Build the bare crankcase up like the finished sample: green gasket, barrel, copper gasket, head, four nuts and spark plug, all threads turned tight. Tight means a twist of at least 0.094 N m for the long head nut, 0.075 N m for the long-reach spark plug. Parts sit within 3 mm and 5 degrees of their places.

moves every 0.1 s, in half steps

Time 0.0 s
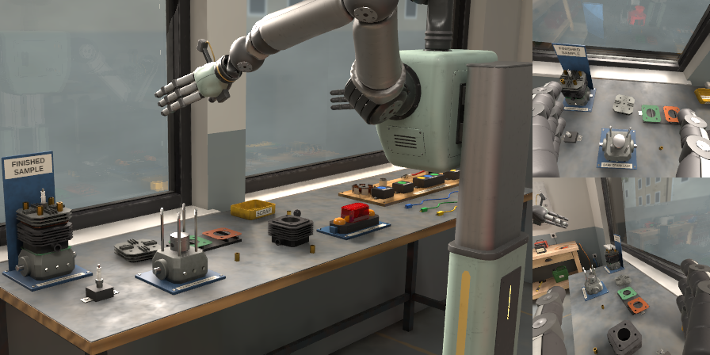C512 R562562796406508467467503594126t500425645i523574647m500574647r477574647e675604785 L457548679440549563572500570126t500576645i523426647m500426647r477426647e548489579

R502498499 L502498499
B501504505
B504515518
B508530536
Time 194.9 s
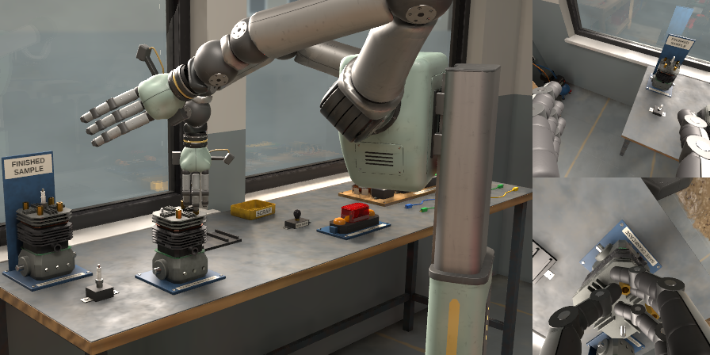C512 R458616693500600499508499400007t500492643i523498641m500516647r477497641e514514732 L436547579422549539544500590126t500576645i523426647m500426647r477426647e558490515

R503500498501538502500i500499500m500476490r500499500
R503500498503538500500
R503500498502532499500
R503500498500522500500
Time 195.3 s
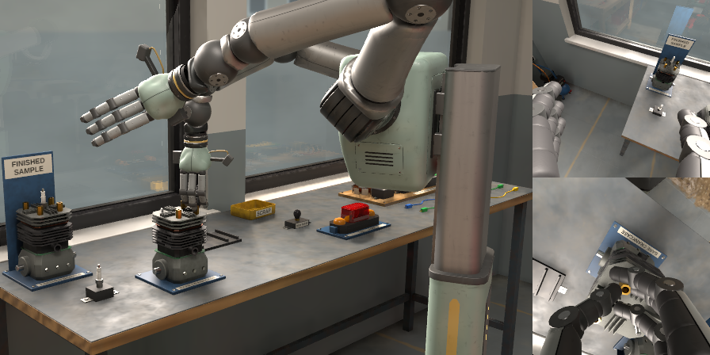C512 R458616693500600500483500401008t500491643i523497641m500517647r477497641e514516733 L436547579422549539544500590126t500576645i523426647m500426647r477426647e558490515

R500500497500494500500
R500500497
Rt500517491m500474489
hold
hold
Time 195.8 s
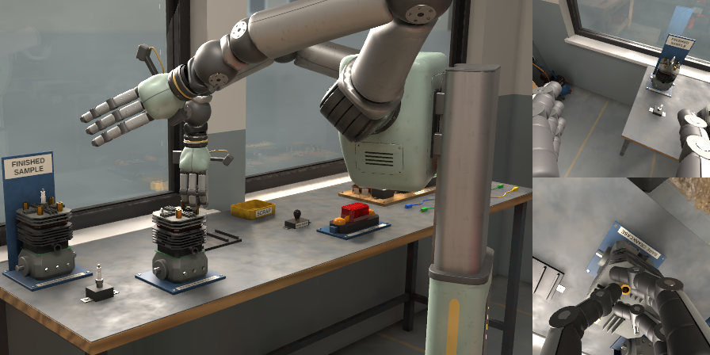C512 R458616693500600500488500401007t500492643i523497641m500517648r477497641e514516733 L436547579422549539544500590126t500576645i523426647m500426647r477426647e558490515

R502500496501512502500
R502500496501522502500
R502502496500526500500
R502502496500526500500
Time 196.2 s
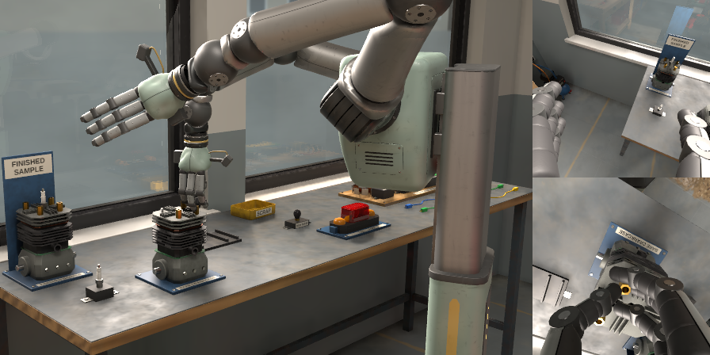C512 R458616693500600500473500404008t500491643i523497641m500517648r477497641e514517734 L436547579422549539544500590126t500576645i523426647m500426647r477426647e558490515

R502500496500516500500
R502502496502506499500
hold
hold
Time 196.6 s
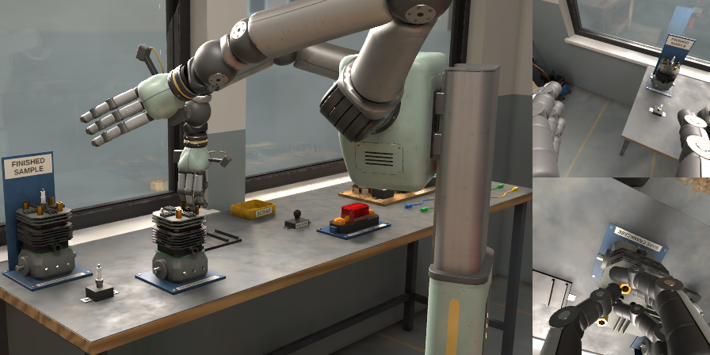C512 R458616693500600500469500405008t500491643i523497641m500517648r477497641e514518734 L436547579422549539544500590126t500576645i523426647m500426647r477426647e558490515

R503500495500514500500
R503500495500528500500t500517492m500473488
R503502495500532500500e499496496
R507502492500530500500
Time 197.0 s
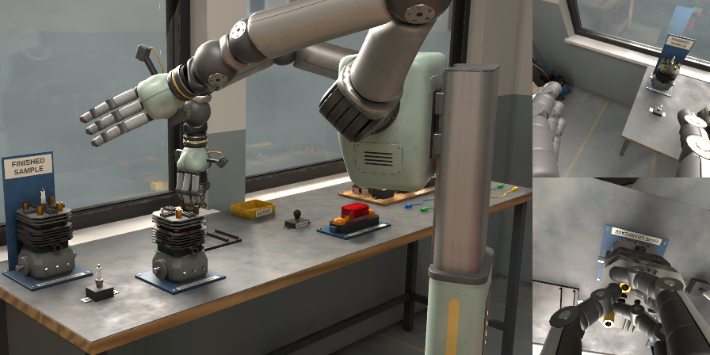C512 R458616693500600500451500413006t500492643i523497641m500516648r477497641e514517734 L436547579422549539544500590126t500576645i523426647m500426647r477426647e558490515

R507500492500518500500e499496496
R507500492500506500500
hold
hold
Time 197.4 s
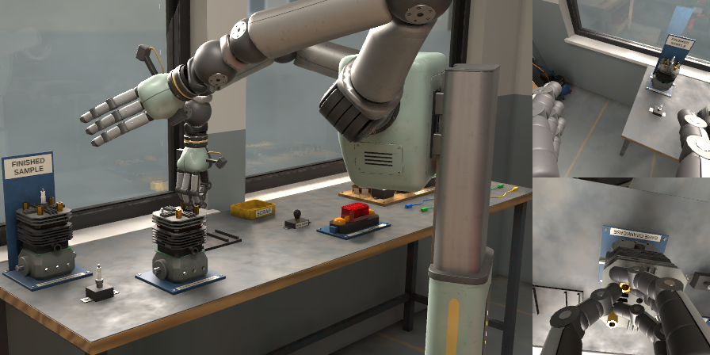C512 R458616693500600500447500415007t500492644i523497641m500516648r477497641e514516733 L436547579422549539544500590126t500576645i523426647m500426647r477426647e558490515

R507502492500514500500
R507502492500526500500i500499500m500473487r500499500
R507502492500520500500
hold
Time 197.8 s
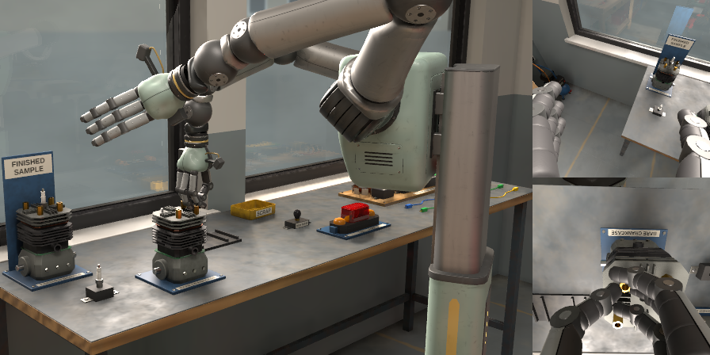C512 R458616693499600500436500423007t500492644i523496641m500516648r477496641e514517734 L436547579422549539544500590126t500576645i523426647m500426647r477426647e558490515

hold
R505500491t500512494m500481492
R504500489t500504498m500493498
Rt500499500i500501500m500501500r500501500
R503500488
R501500489i500502500m500501500r500502500
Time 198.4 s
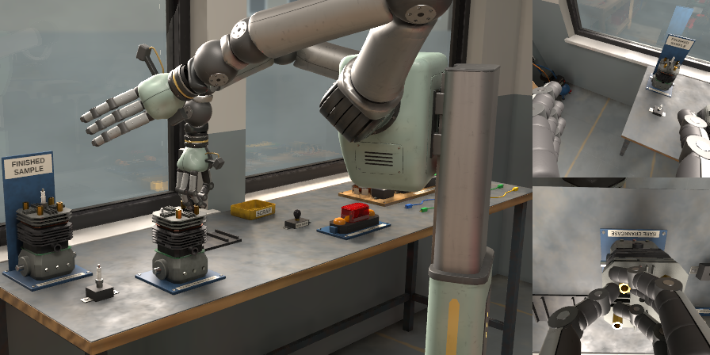C512 R458615692500600500436500423011t500489644i523497641m500517648r477496641e514517733 L436547579422549539544500590126t500576645i523426647m500426647r477426647e558490515

R500500490t500501499i500502500r500502500
R498500491t500499499i500504501m500503500r500504501
R498498491t500495500i500512503m500506500r500512503
Rt500492499i500516504m500506499r500517504
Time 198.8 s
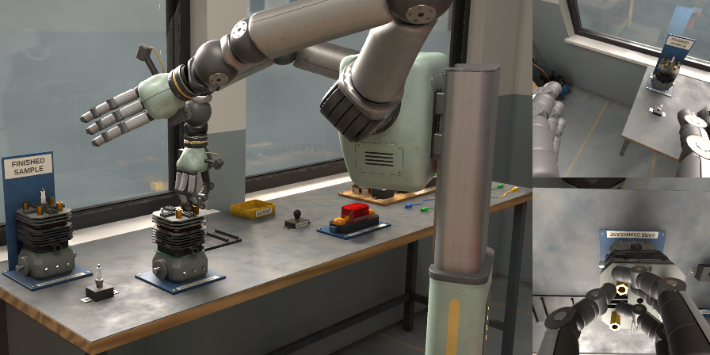C512 R458615691500600500436500423017t500485645i523501642m500519648r477501642e514517733 L436547579422549539544500590126t500576645i523426647m500426647r477426647e558490515

Rt500492499i500516504m500502499r500516504
Rt500493500i500511503m500499499r500511503
R502500499t500498501i500507502m500497500r500507502
R502500499500494500500i500503501r500503501
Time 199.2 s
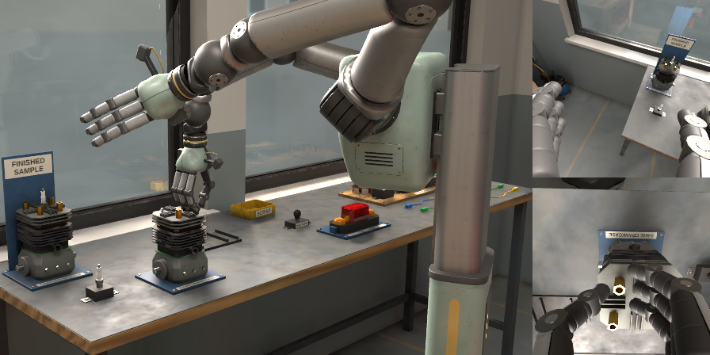C512 R458615691500600500436500423026t500477644i523517646m500521647r477516646e513517733 L436547579422549539544500590126t500576645i523426647m500426647r477426647e558490515

R502500499500460500500t500500501i500501500m500499499
R503500498502422499500t500504499i500498500m500497499r500498500
R503500498502402499500t500503500i500500501m500498500r500500501e499476483
R505500496502400499500t500503499i500499500m500498500r500499500
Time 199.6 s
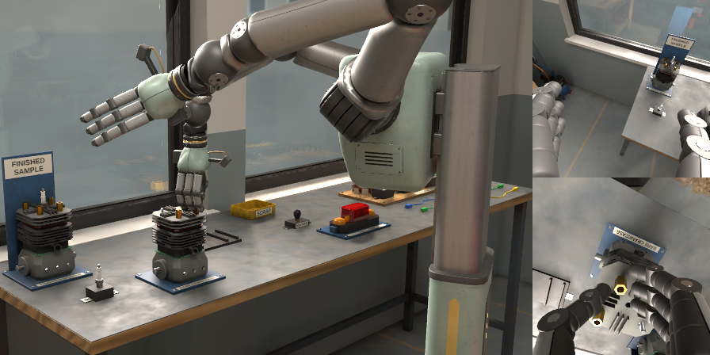C512 R458615691500600500480500402021t500480645i523517646m500518646r477517646e514514731 L436547579422549539544500590126t500576645i523426647m500426647r477426647e558490515

R503500498500402500500t500501500i500501500m500500501r500501500
R503500498500402500500m500499500
R502500499502400499500e501478482
R503500498502402499500t500501500i500498500m500498500r500498500
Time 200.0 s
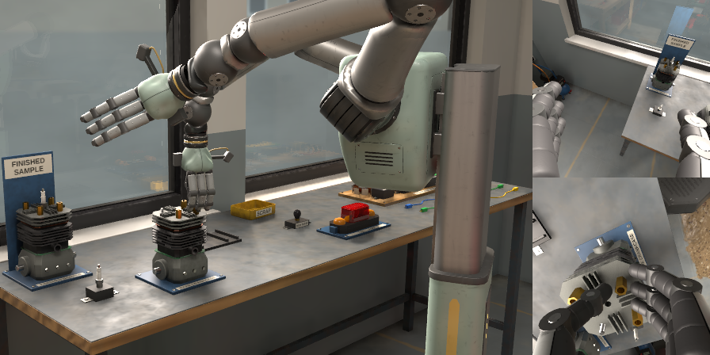C512 R458615691500600500551500414020t500480645i523518647m500518647r477518646e515508728 L436547579422549539544500590126t500576645i523426647m500426647r477426647e558490515

R503500498502400499500t500504500i500495500m500495500r500495500
R502500499500410500500m500495500e499496496
R502500499500442500500t500504500i500495500m500494500r500495500
R503500498500480500500t500504500i500496500r500496500
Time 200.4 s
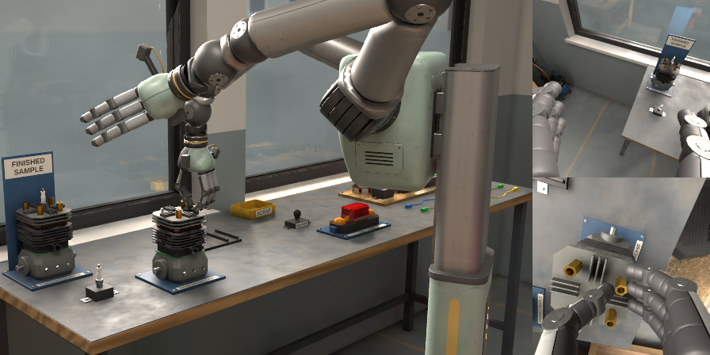C512 R458615691500600500591500459012t500484645i523513647m500513647r477513647e515505726 L436547579422549539544500590126t500576645i523426647m500426647r477426647e558489515

Rt500504500m500499500
R502500496500500500500t500502500i500500499m500498499r500500499
Rt500505498i500499499m500496498r500499499
Rt500509496i500497498m500493497r500497498
R502500499t500517492i500492497m500489496r500492497
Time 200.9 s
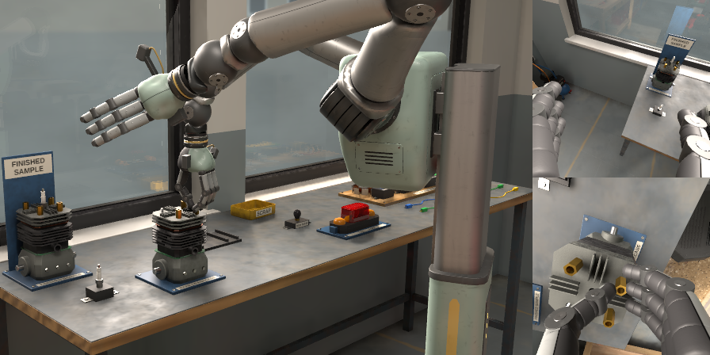C512 R458615691500600500592500461009t500486645i523510646m500512647r477510646e515505726 L436547579422549539544500590126t500576645i523426647m500426647r477426647e558490515

Rt500523488i500489496m500486494r500489496
R500500497500502500500t500522488m500485494
Rt500522488i500493497m500482492r500493497
Rt500520489m500480492r500496499
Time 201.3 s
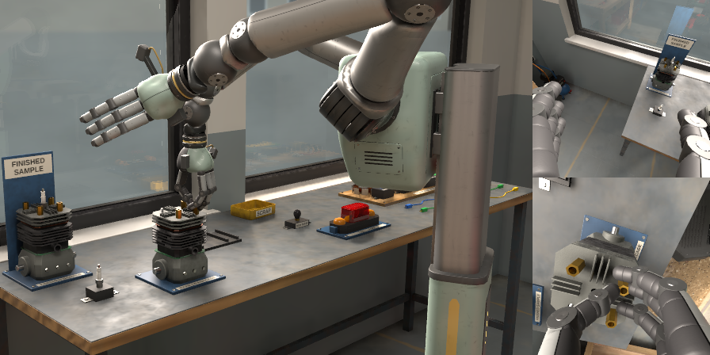C512 R458616692500600500592500460007t500490643i523500642m500514647r477500642e515505726 L436548579422549539544500590126t500576645i523426647m500426647r477426647e558490515

R503500495500504500500
R502500496500516500500i500499500m500479492
R503500498500526500500
R503500498500530500500
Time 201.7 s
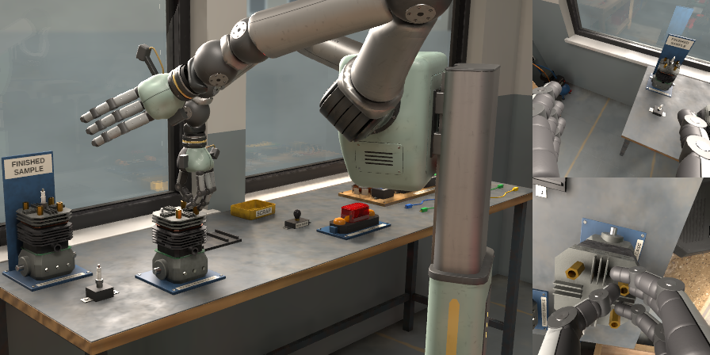C512 R458616692500600500587500451007t500490643i523498641m500515648r477498641e515506727 L436547579422549539544500590126t500576645i523426647m500426647r477426647e558490515

R502500499501530502500
R502500499501520502500t500519490i500499500m500477491
hold
R502502496t500518491m500475489r500499500
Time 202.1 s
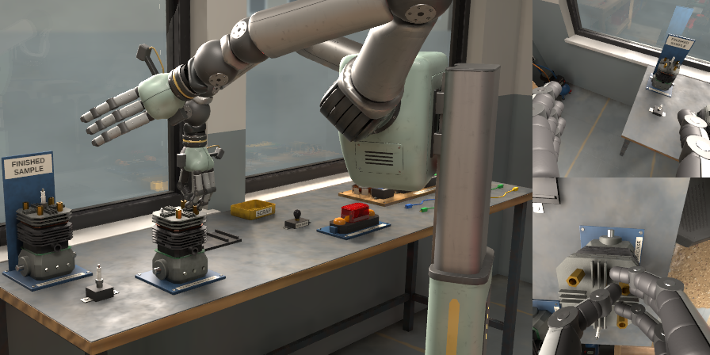C512 R457615692500600500579500439007t500491643i523497641m500516648r477498641e515507728 L436547579422549539544500590126t500576645i523426647m500426647r477426647e558490515

hold
R502504493500504500500
R502504496500514500500
R502504496500526500500
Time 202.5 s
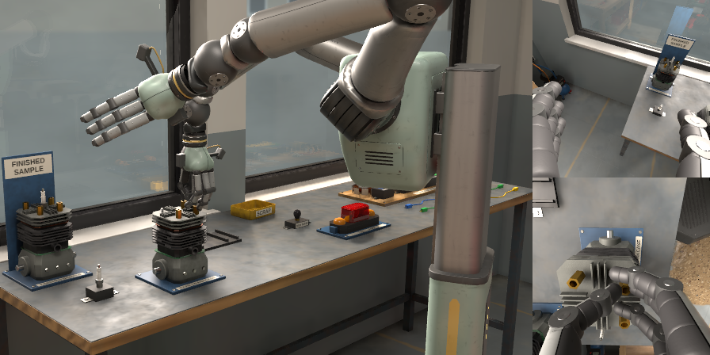C512 R458615692500600500575500434007t500492643i523497641m500516648r477497641e515507728 L436547579422549539544500590126t500576645i523426647m500426647r477426647e558490515

R502504496500532500500i500499500m500473488
R501504494500530500500
R501504494500518500500
Rt500514493m500472488r500499500
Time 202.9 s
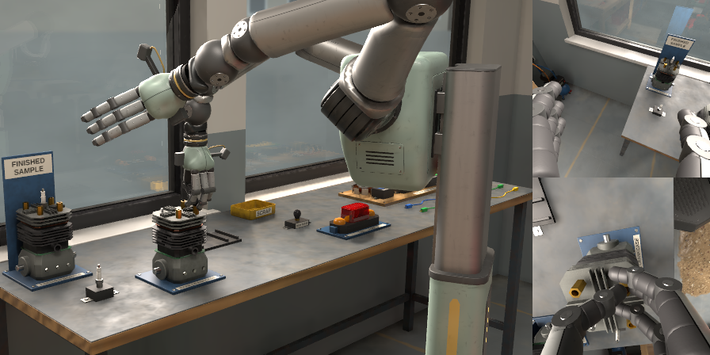C512 R458615693500600501563500422001t500497640i523496641m500516649r477497641e515509729 L436547579422549539544500590126t500576645i523426647m500426647r477426647e557490515

Rt500515492m500478491
hold
R497506493498504501500
R498506491498518501500i500499500m500476490r500499499
R498506491500530500500
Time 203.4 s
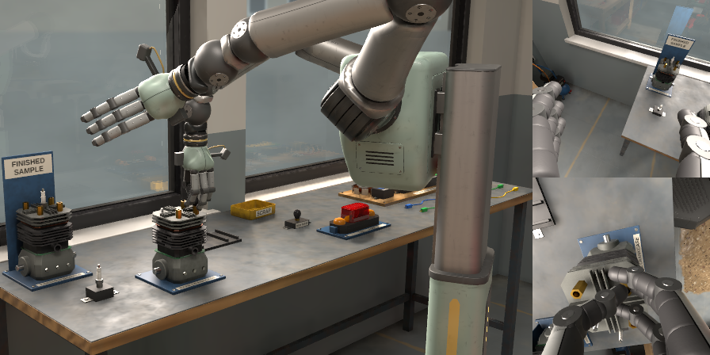C512 R458615693500600500558500419001t500498640i523496641m500517649r477496641e515509729 L436547579422549539544500590126t500576645i523426647m500426647r477426647e557490515

R498506491500538500500
R498506491498538501500
R500500497500490500500
hold
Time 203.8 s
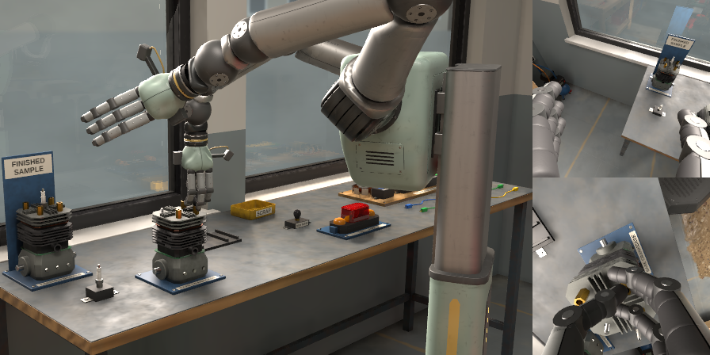C512 R458615693500600501546501411001t500498640i523495641m500517649r477495641e514511730 L436547579422549539544500590126t500576645i523426647m500426647r477426647e557490515

Rm500474489
hold
hold
R495506494500514500500
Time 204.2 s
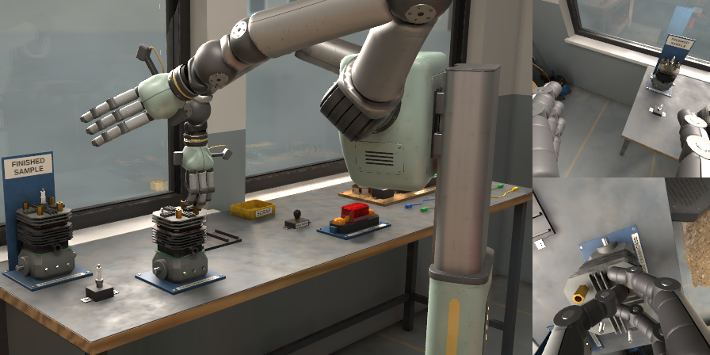C512 R458615693500600501551501414001t500498640i523495641m500517649r477495641e514510730 L436547579422549539544500590126t500576645i523426647m500426647r477426647e558490515

R494508492500526500500
R494508492498520501500
R492510493498508501500
hold
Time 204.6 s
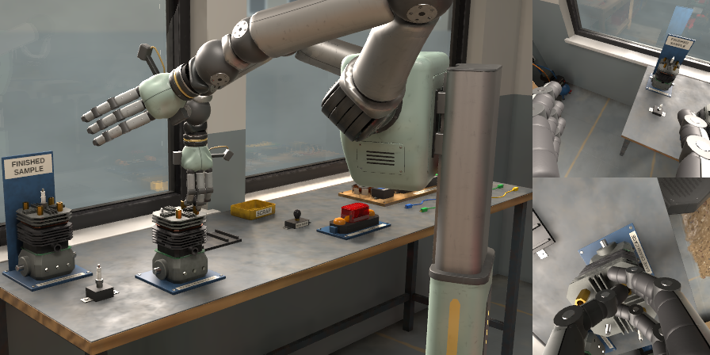C512 R458615693501600501540501408001t500499640i523495641m500518650r477495641e514512730 L436547579422549539544500590126t500576645i523426647m500426647r477426647e557489515

Rt500514492i500499500m500474490
R494508492t500511494m500481493
Rt500504498i500499500m500493498
R495508491t500499500i500501500m500500499
R496508488i500502500m500501500r500501500
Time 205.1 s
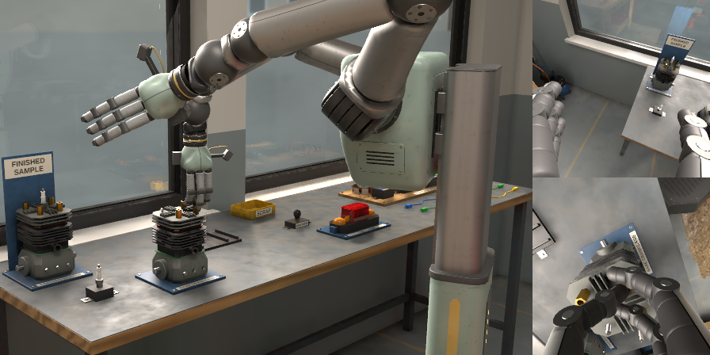C512 R458615693501600501540501408004t500498640i523495641m500520650r477495640e514512730 L436547579422549539544500590126t500576645i523426647m500426647r477426647e557490515

R497508487t500498500r500502500
R500506487i500503500
R503506488500500500500t500497501i500504501m500502500r500504501
R504506489t500490503i500512503m500503499r500512503
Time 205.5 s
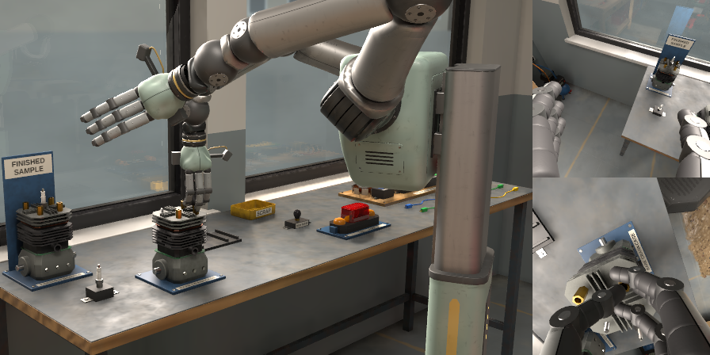C512 R458615692500600501539501408008t500495640i523498641m500520650r477498641e514512729 L436547579422549539544500590126t500576645i523426647m500426647r477426647e557490515

R504506489t500482504i500517504m500503498r500518504
Rt500479505i500517504m500500498r500517505
Rt500478505i500512503m500498498r500512503
R502508499t500481504i500507502r500507502
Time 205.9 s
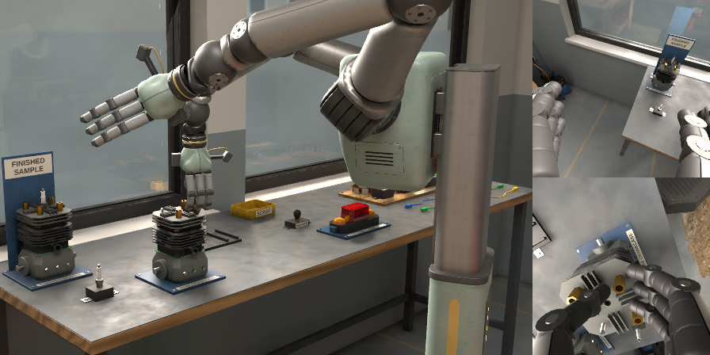C512 R458616691501600501539501408027t500476645i523516646m500521647r477516646e513512729 L436548579422549539544500590126t500576645i523426647m500426647r477426647e558490515

Rt500495502i500504501m500498499
Rt500505500
Rt500508499
R503498498t500507499
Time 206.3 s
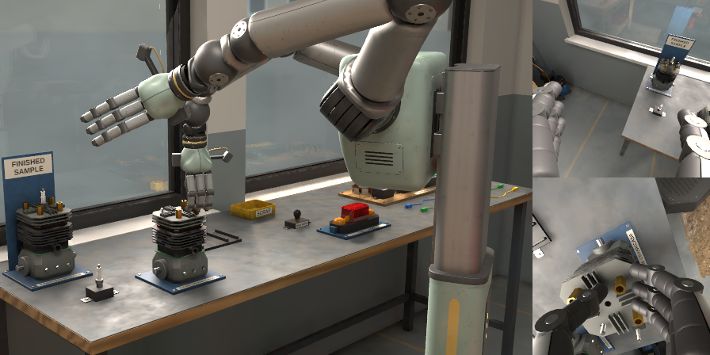C512 R458615691501600501539501408025t500476645i523518647m500520647r477518646e513512729 L436547579422549539544500590126t500576645i523426647m500426647r477426647e558489515

Rr500501500
hold
hold
hold
R503500498500458500500t500502500i500499500m500498500r500499500
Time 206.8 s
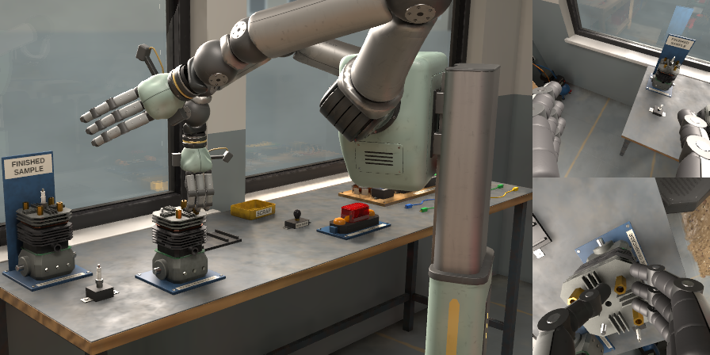C512 R458615691501600501539501408023t500479645i523519647m500519647r477519646e514512729 L436547579422549539544500590126t500576645i523426647m500426647r477426647e558489515

R503500498500416500500t500503499e502480486
R503500498500400500500t500506498i500497499m500497499r500498499
R503500498500404497500t500502500i500497500m500497500r500498500
R503500498500440497500t500503500i500496500m500495500r500496500
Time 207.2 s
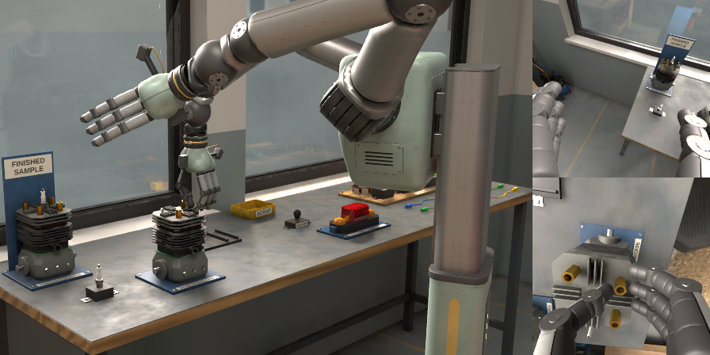C512 R458615691501600501588500453016t500483644i523516646m500517646r477517646e514507726 L436547579422549539544500590126t500576645i523426647m500426647r477426647e558490515

R502500499500480500500t500503501i500496501r500497501
Ri500496500m500495500r500496500
Rt500504500i500496500m500496500r500496500
Rt500500501i500499500m500499500r500499500
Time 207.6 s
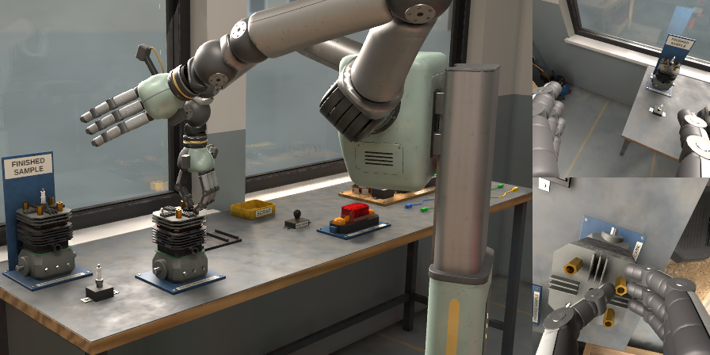C512 R458615691500600501592500461011t500485645i523512647m500513647r477513646e515506726 L436547579422549539544500590126t500576645i523426647m500426647r477426647e558490515

R502500496t500503499i500499499m500498499r500499500
Rt500507497i500498499m500497498r500498499
R501502494t500509496i500496499m500496498r500497499
Ri500497499
Rt500508497i500497499m500494498r500498499
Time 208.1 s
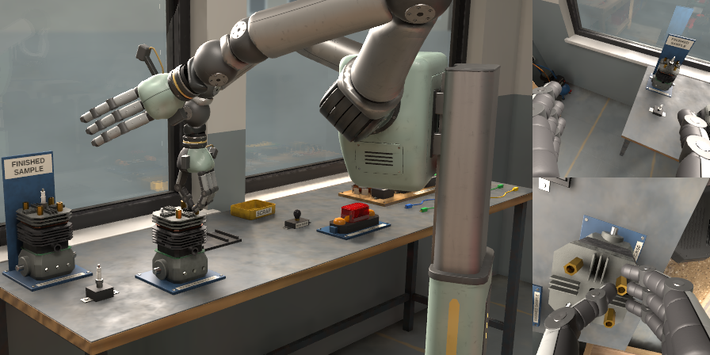C512 R458616691500600501592500460009t500486644i523509646m500513646r477511646e514506726 L436547579422549539544500590126t500576645i523426647m500426647r477426647e558490515

hold
hold
R502500496t500513495i500496499m500490497r500496499
Rt500521490i500492497m500486495r500492497
Rt500522488i500491496m500484493r500491496
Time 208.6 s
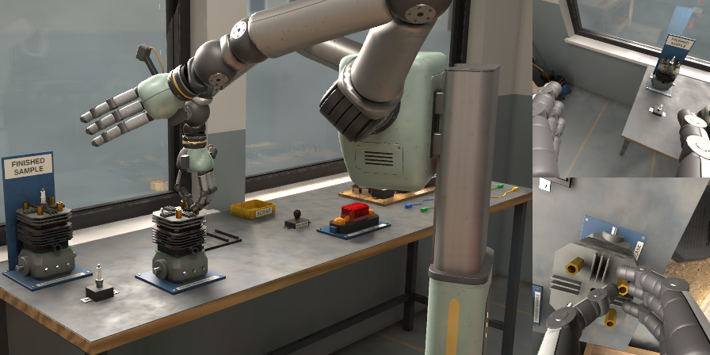C512 R458616691500600501592500460007t500489644i523503643m500514647r477505643e514506726 L436547579422549539544500590126t500576645i523426647m500426647r477426647e558490515

R503500495500502500500t500522488i500493497m500482493r500493497
R505500496m500481492
R505500496500504500500t500520489m500480492
R505500496500514500500i500499500r500499500
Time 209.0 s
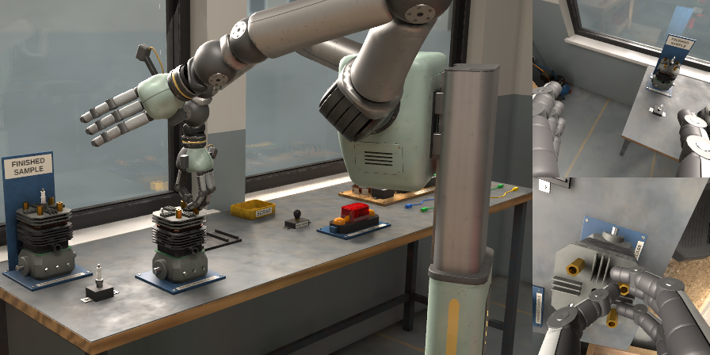C512 R457616692500600501591500458007t500490643i523498641m500515647r477500641e514506726 L436547579422549539544500590126t500576645i523426647m500426647r477426647e558490515

R503500498500526500500m500479492
R503500498500532500500
R503500498501530502500
R503500498501518502500
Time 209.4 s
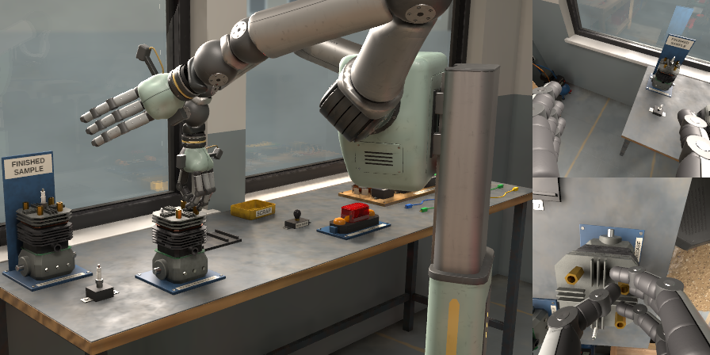C512 R457615692500600501580500440007t500490643i523497641m500515648r477500641e514508727 L436547579422549539544500590126t500576645i523426647m500426647r477426647e558490515

hold
Rt500519490i500499500m500477490r500499500
R502502496500502500500
hold
Rt500514493m500482493
R503502495t500505498m500494498
Rt500499500i500501500m500500501r500501500
R506502495m500501500
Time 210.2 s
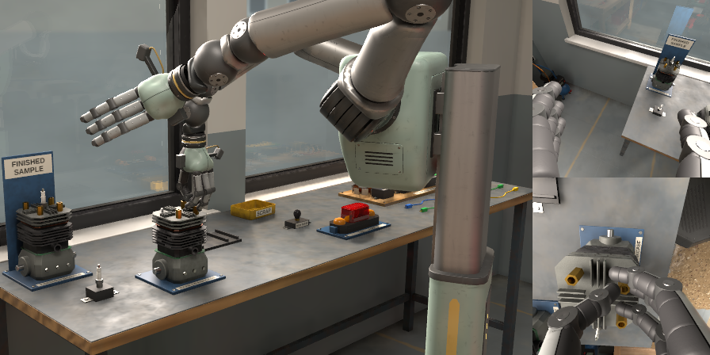C512 R457615692500600501579500439009t500489644i523497641m500517648r477499641e514509727 L436547579422549539544500590126t500576645i523426647m500426647r477426647e558490515

R506500495t500500499i500502500r500502500
Rt500500499i500502500m500501499r500502500
R506500495t500499499i500504500m500503499r500504500
Rt500493500i500512502m500506499r500511502
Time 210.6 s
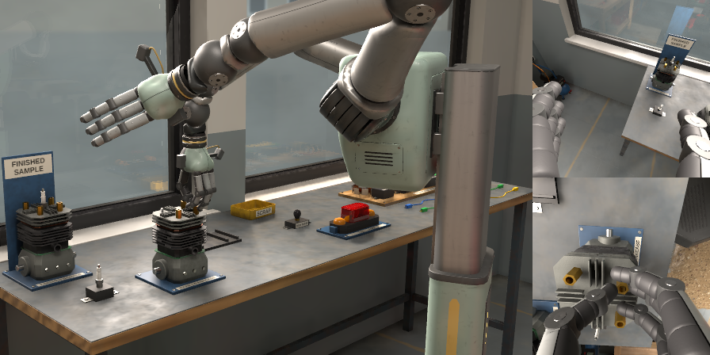C512 R458615691500600501579500439014t500486644i523499641m500518648r477501641e514508728 L436547579422549539544500590126t500576645i523426647m500426647r477426647e558490515

R505498496t500491500i500516504m500503499r500514504
R505498496t500491501i500515505m500501500r500513505
Rt500495501i500511503m500498500r500510503
Rt500499501r500506502
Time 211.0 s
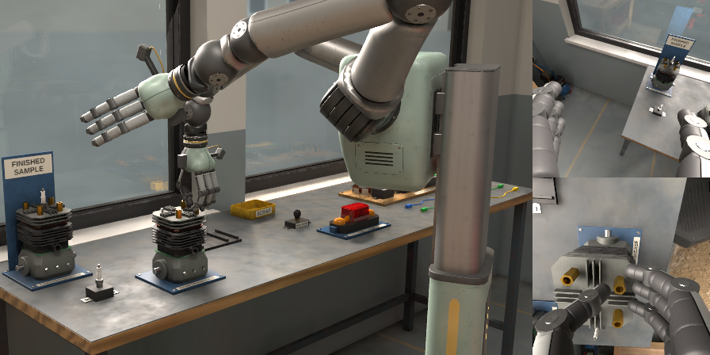C512 R458615691500600501579500439025t500478644i523515646m500520647r477515646e514508728 L436547579422549539544500590126t500576645i523426647m500426647r477426647e558490515

Rt500501501i500504501
hold
hold
R502482499i500502500m500501500r500502500e502490496
R505464503501500502500
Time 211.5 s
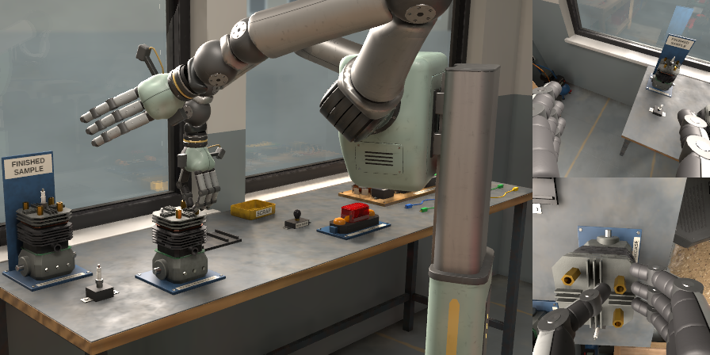C512 R458614691500600501579500439023t500479645i523519647m500519647r477519646e515507727 L436547579422549539544500590126t500576645i523426647m500426647r477426647e558490515

R516462523502494509500t500499500
R527474550504484517500
R538490580508470532500
R546508596514460543500
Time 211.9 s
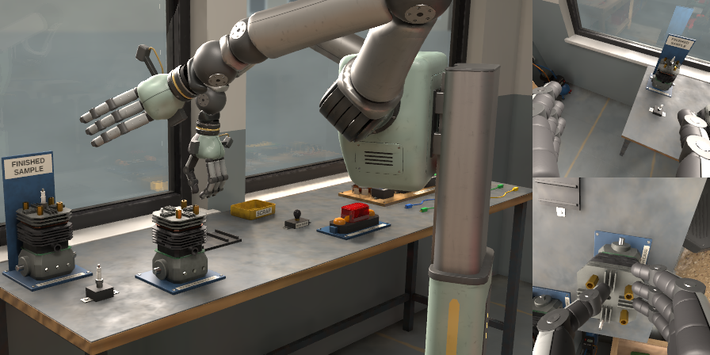C512 R463608702486599503585514449024t500478645i523520646m500520647r477520646e525501740 L436548579422549539545500590126t500576645i523426647m500426647r477426647e558489515

R551520600521452542500e591528620
R552526597527446534500e591572624
R547532601535442518500e588582607
R544534603538442500500e579576580
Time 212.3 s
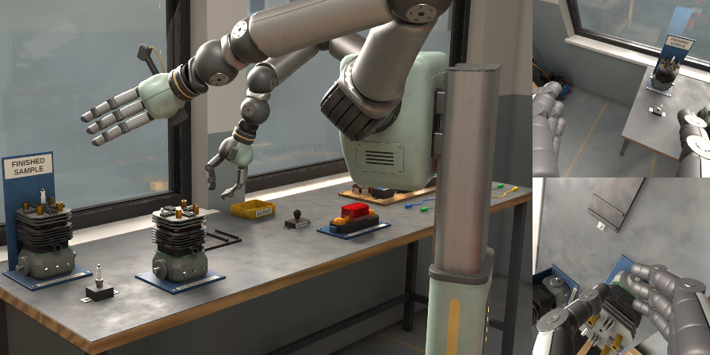C512 R473614725460591510591541490024t500478645i523520646m500520647r477520646e545511764 L436547579422549539545500590126t500576645i523426647m500426647r477426647e557490515

R541534600539444492500e571568561
R543534599538444487500e571564551
R544534600536444481500e567552539
R543534602532446477500e558542528
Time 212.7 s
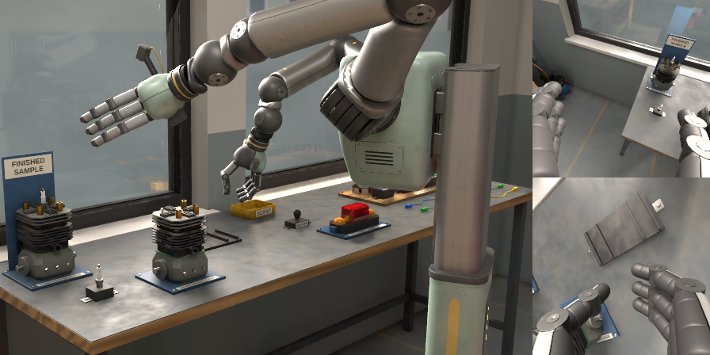C512 R482621748463591519588528538024t500478645i523520646m500520647r477520646e560523775 L436547579422549539544500590126t500576645i523426647m500426647r477426647e557490515

R543536602526448472500e550536521
R542534597519454469500e544528516
R538530592514462476500e541530513
R535524582509474485500e543532512
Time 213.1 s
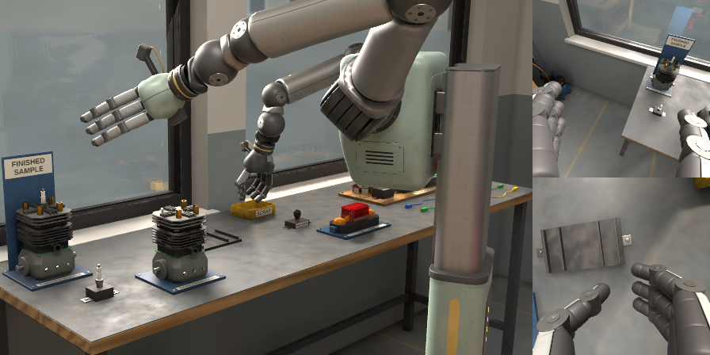C512 R491629770474594522573504569024t500478645i523520646m500520647r477520646e572529780 L436547579422549539544500590126t500576645i523426647m500426647r477426647e557490515

R529518562504486492500
R520510538
R509504518
hold
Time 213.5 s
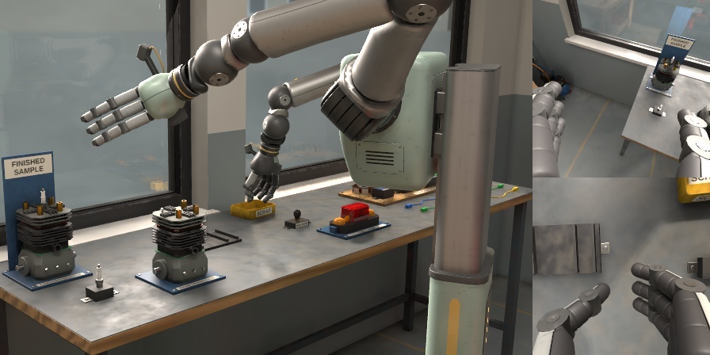C512 R496632780476595521568501573024t500478645i523520646m500520647r477520646e578532781 L436547579422549539544500590126t500576645i523426647m500426647r477426647e557490515

hold
L502502496
hold
hold
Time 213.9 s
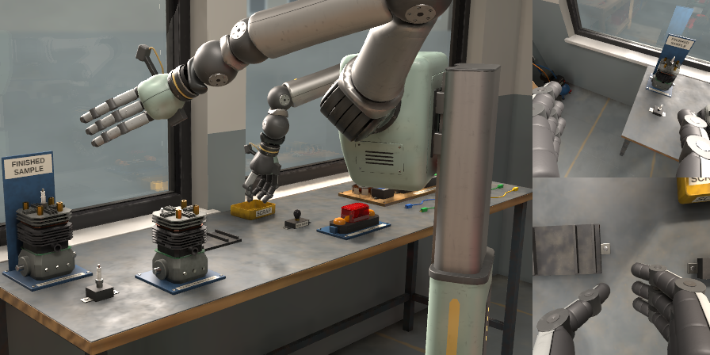C512 R495632780476595522568500573024t500478645i523520646m500520647r477520646e578532781 L436548579422549539544500590126t500576645i523426647m500426647r477426647e557490514

hold
R500496497
hold
R502498496
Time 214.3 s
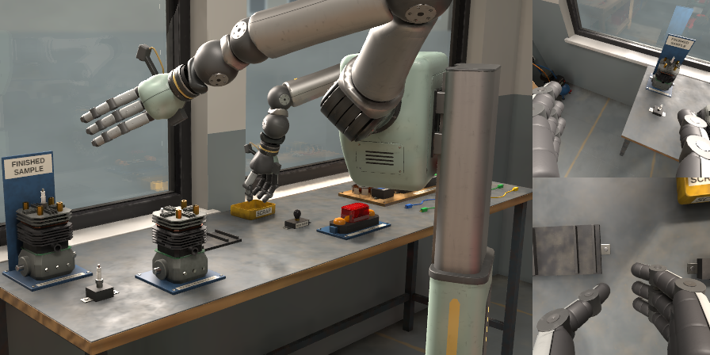C512 R495632780476595522568500573024t500478645i523520646m500520647r477520646e578532781 L436547579422549539544500590126t500576645i523426647m500426647r477426647e557490515

hold
hold
B500497496
B501488485
B502474469
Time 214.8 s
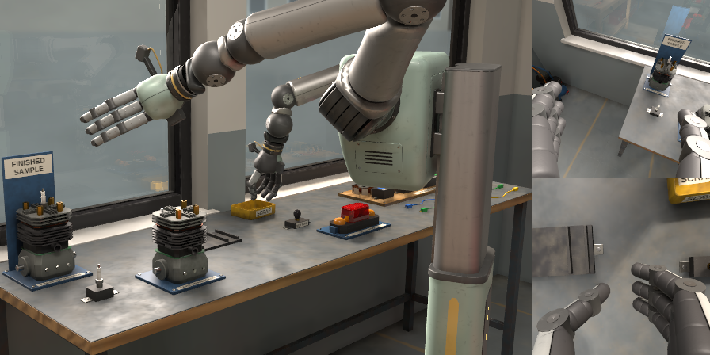C512 R500631784477595523570500571024t500478645i523520646m500520647r477520646e581532783 L435548585423549541547499588126t500576645i523426647m500426647r477426647e556490517

B503461454
B504451442
B504445434
B503443431
